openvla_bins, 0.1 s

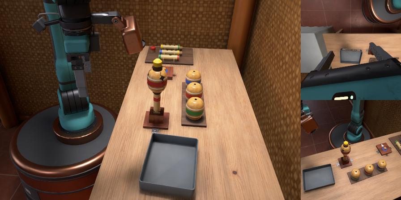R -160 -52 653, 0 82 57, -12 -56 82, 110. Camera 616, 0 -83 -56

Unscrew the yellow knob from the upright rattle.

140 119 139 128 139 136 162
